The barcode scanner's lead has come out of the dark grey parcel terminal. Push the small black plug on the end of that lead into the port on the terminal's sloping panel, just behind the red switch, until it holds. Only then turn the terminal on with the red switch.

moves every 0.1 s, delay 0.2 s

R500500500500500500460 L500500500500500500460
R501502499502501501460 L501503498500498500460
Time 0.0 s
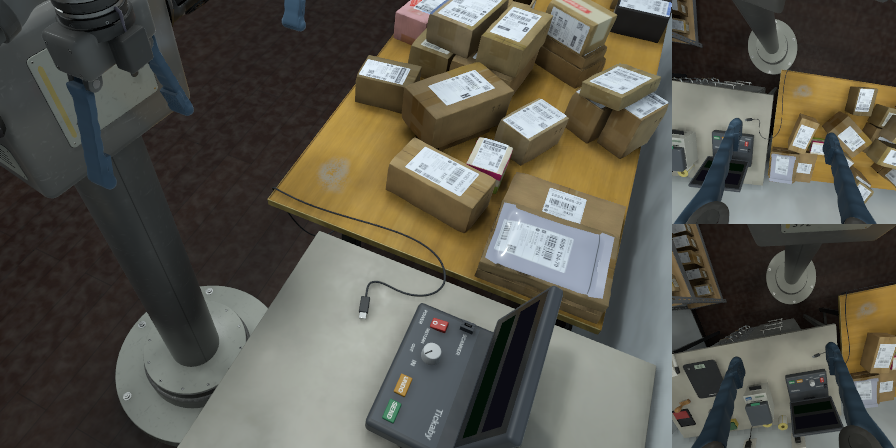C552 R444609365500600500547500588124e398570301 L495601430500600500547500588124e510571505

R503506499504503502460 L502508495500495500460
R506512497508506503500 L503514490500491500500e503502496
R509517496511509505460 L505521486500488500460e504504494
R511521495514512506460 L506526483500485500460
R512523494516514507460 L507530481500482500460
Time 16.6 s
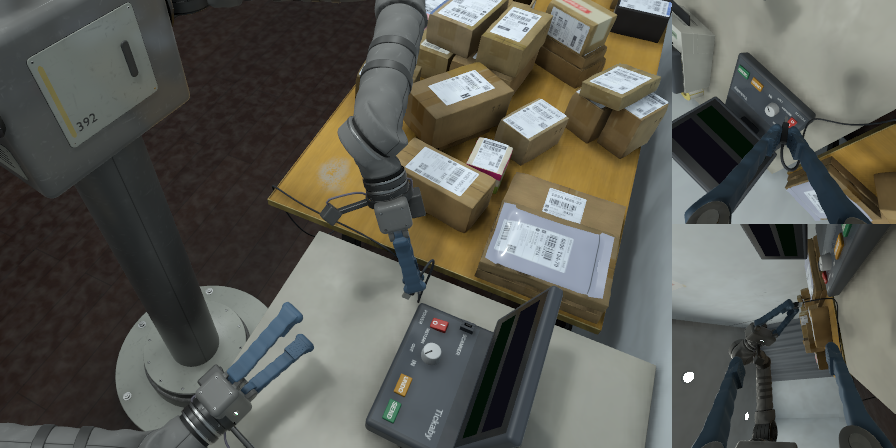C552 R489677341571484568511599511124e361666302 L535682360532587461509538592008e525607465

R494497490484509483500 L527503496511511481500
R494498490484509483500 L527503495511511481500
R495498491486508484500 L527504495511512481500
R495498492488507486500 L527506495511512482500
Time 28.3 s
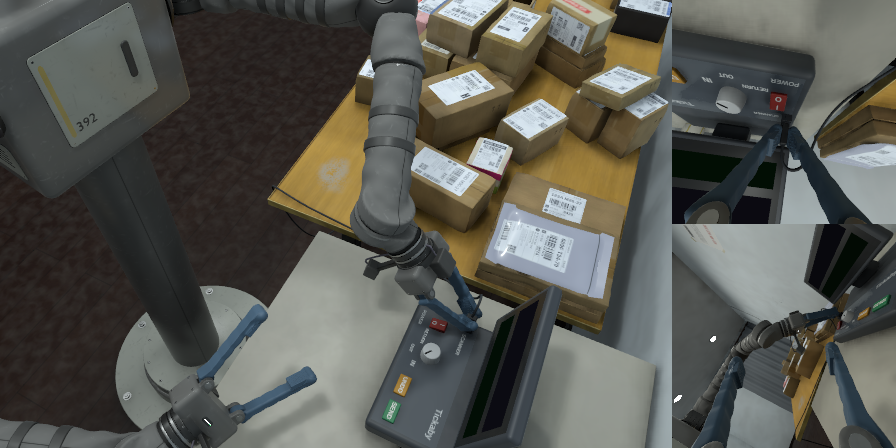C552 R485676334578478559546584470124e353672307 L558699354561573470544500590008e522612447

hold
hold
L499500500
L499501501500500501514
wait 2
L500501500
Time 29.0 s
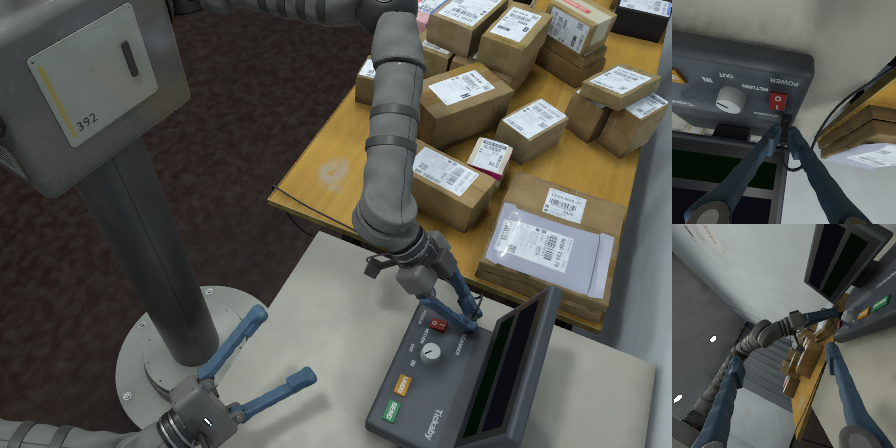C552 R485676334578478559546584470124e353672307 L558699354560574470545500589008e522612448

L500500500
L498500501
L494499504
L490498506
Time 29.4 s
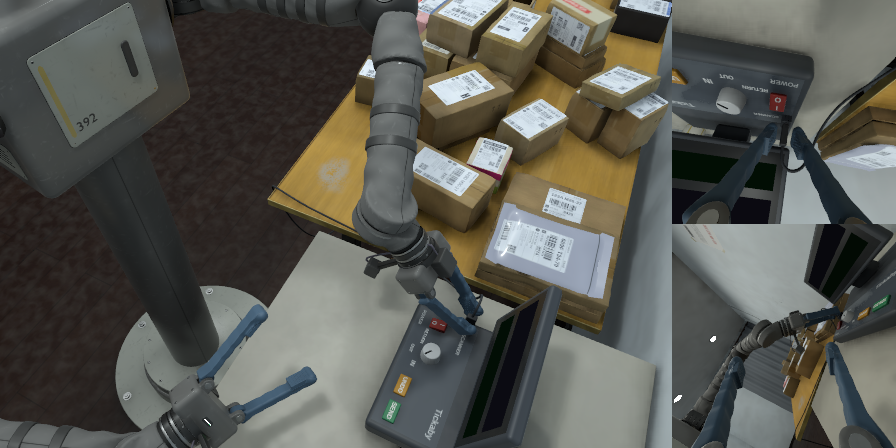C552 R485676334578478559546584470124e353672307 L558700354559575470545501589022e522612448

L487497508
L486498508
L486500508
L489504506
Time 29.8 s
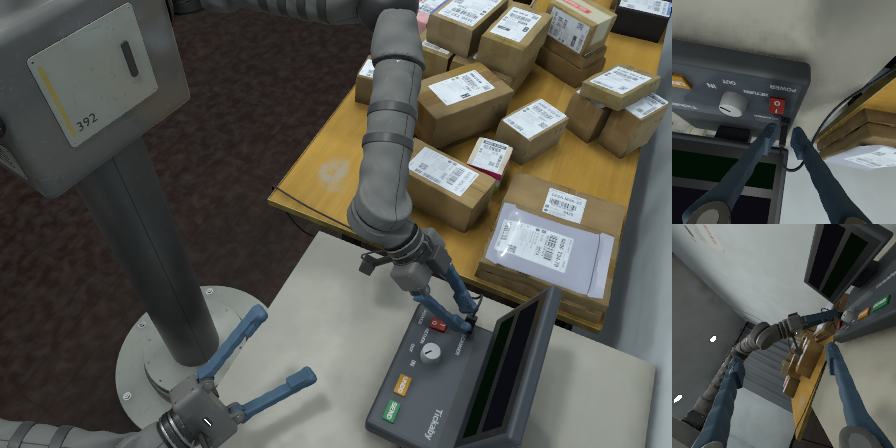C552 R485676334578478559546584470124e353672307 L555699356559574470545501589022e522610449

L493507504
L498509502
L500510500
L501510499
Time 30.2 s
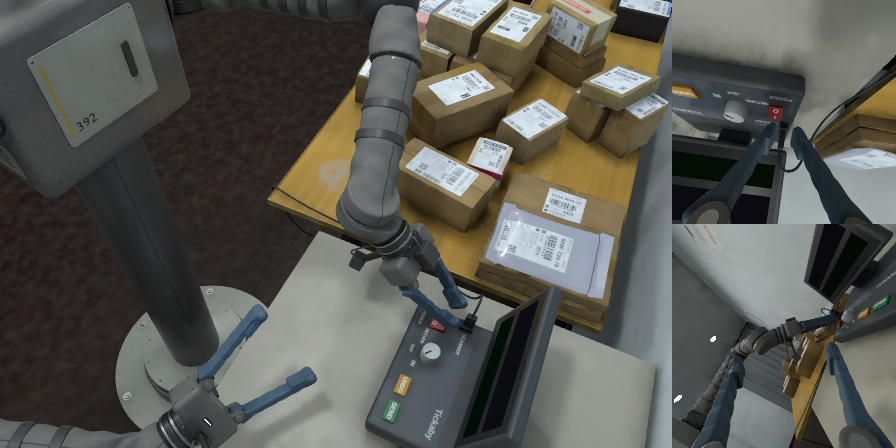C552 R485676334578478559546584470124e353672307 L552700358560574470545501589022e522611450

L502510498
L502512499
L501512499501500500500
L501512500
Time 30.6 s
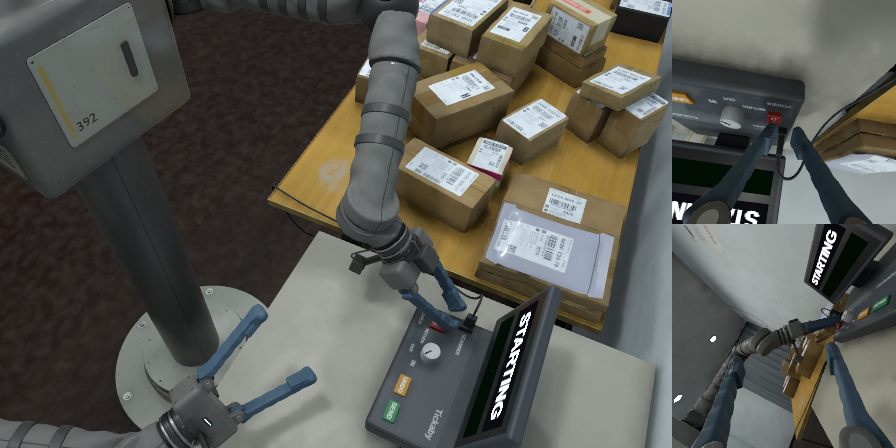C552 R485676334578478559546584470124e353672307 L552702357560574470545501590022e522612449

L501512500
hold
L501512500
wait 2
L500502500
L498491501
L492478504
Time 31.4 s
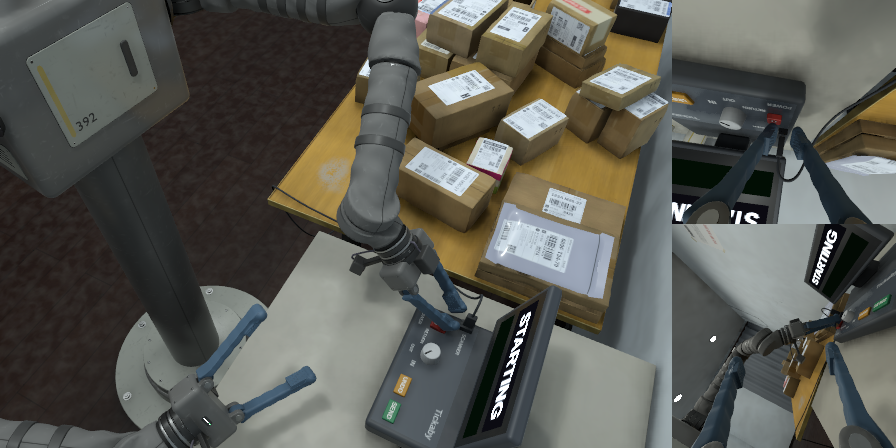C552 R485675334578478559546584470124e353672307 L552702357560574469545501589022e522612449

L483464508
L472455515
L462454519
L459456521
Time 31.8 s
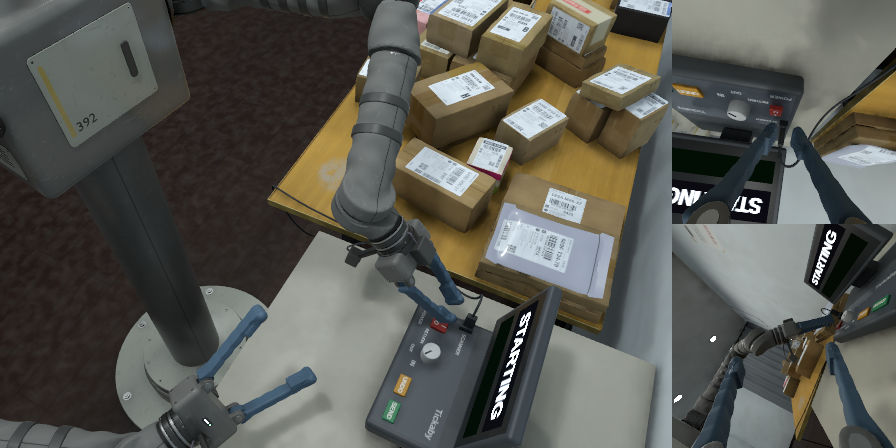C552 R485676334578478559546584470124e353672307 L548694360560574470545500589022e522605451

L461460520500500500540
L468468517500500500540
L474474513500500500540
L482482510500500500540
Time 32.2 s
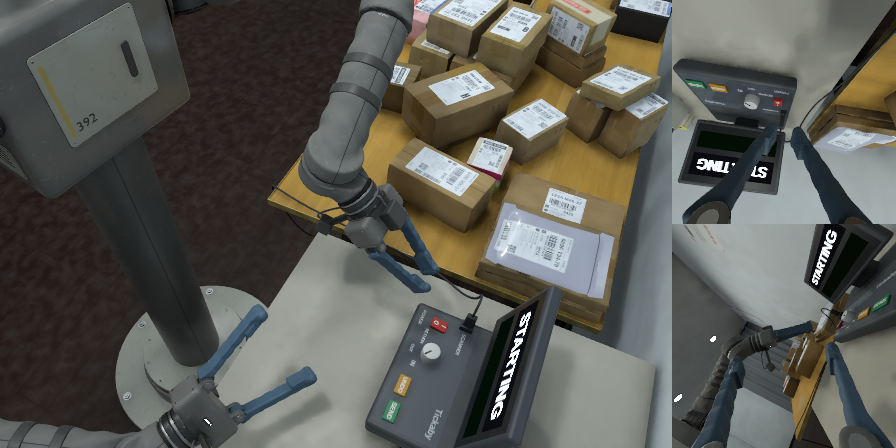C552 R485676334578478559546584471124e353672307 L536681366560574470545500589023e522594456

L488487506500499500540
L493494504501499500540
L496497501501500500540
L498499500501500500540
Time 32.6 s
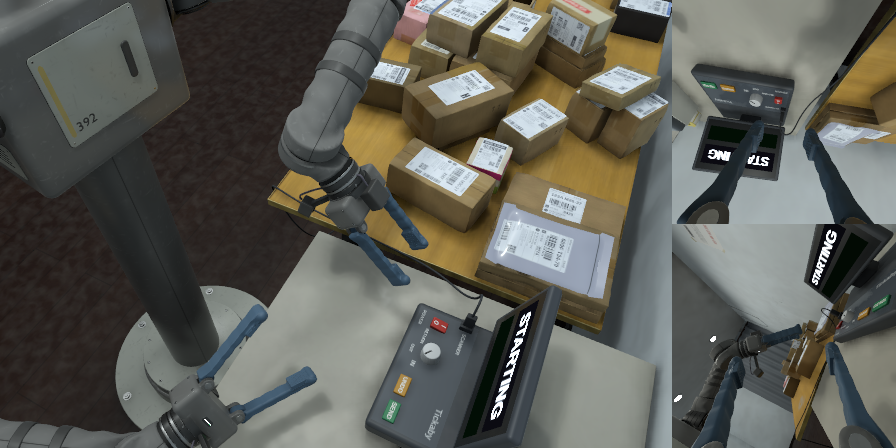C552 R485676334578478559546584470124e353672307 L531676369560574470545500590069e521590457

L500500500500500500530
hold
hold
hold
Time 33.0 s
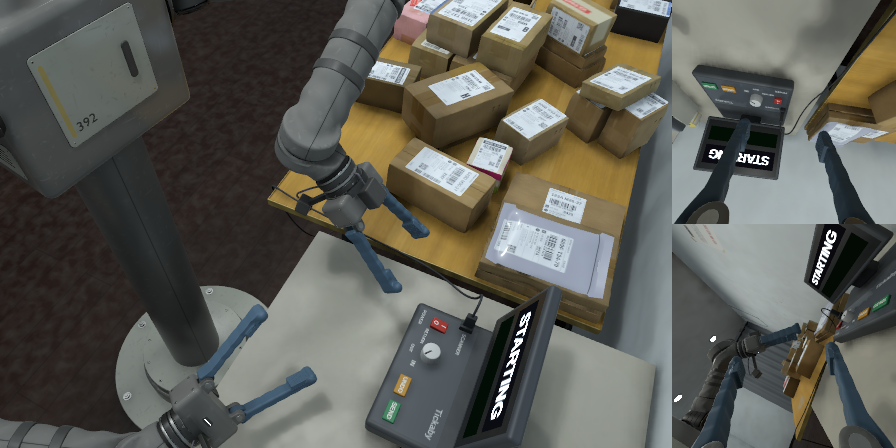C552 R485676334578478559546584470124e353672307 L531676369560574470545500589109e521590456

hold
hold
hold
hold
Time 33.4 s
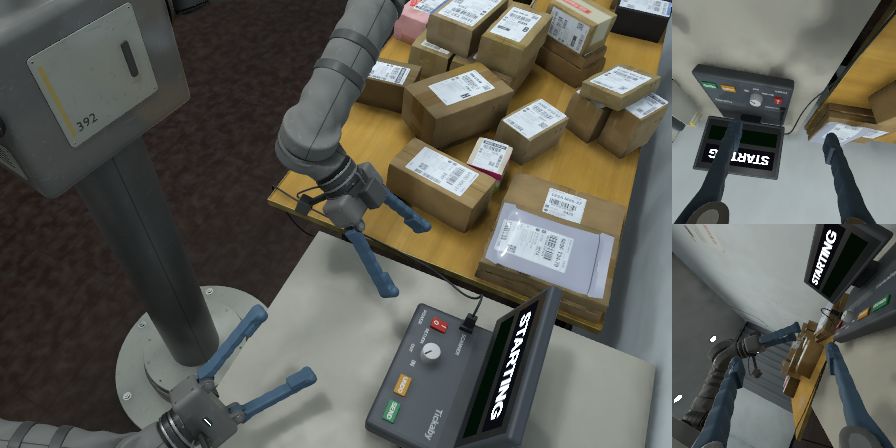C552 R485676334578478559546584470124e353672307 L531676369560574470545500590124e521590456

hold
hold
hold
hold
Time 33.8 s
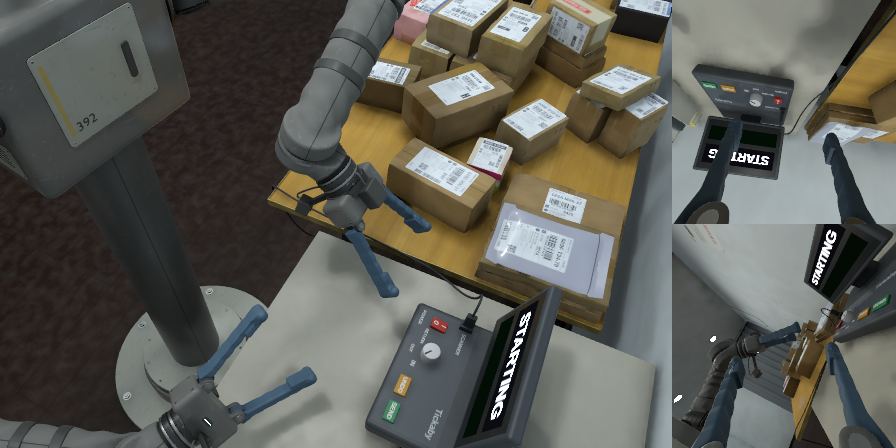C552 R485676334578478559546584470124e353672307 L531676369560574470545500590124e521590456

hold
hold
hold
hold
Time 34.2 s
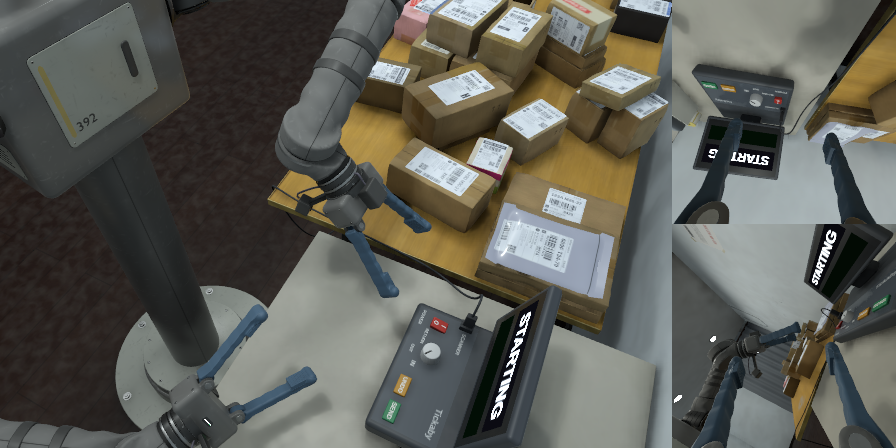C552 R485676334578478559546584470124e353672307 L531676369560574470545500590124e521590456

done
